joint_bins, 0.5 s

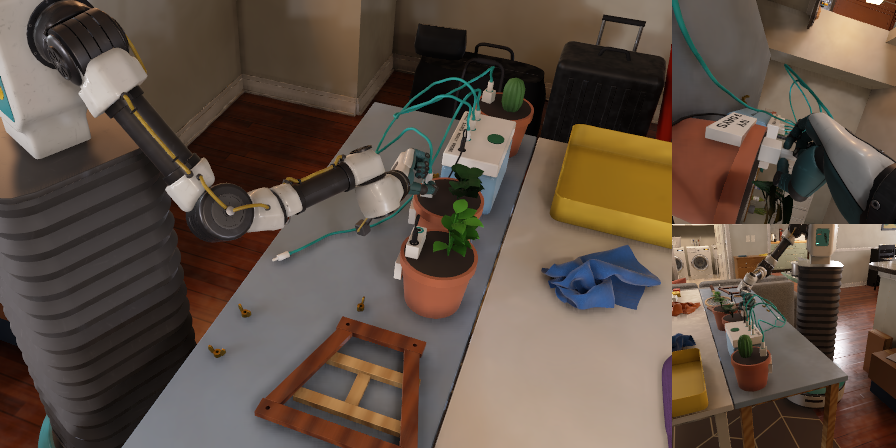R joints 10 38 79 94 -26 -127, 577 -429 961, 86 -35 -38, 43 89 14, 5, tips 16 32 107, 18 62 107, 6 43 71, -10 42 62, -22 40 56. Torso joints 451. Base. Camera -434 -1177 1844, 54 56 -63, 73 -68 2

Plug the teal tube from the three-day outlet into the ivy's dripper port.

109 135 155 111 140 155 32 129 127 128 128 129 128 128 128 129 128 128 130 128 128 130 128 128 128 128
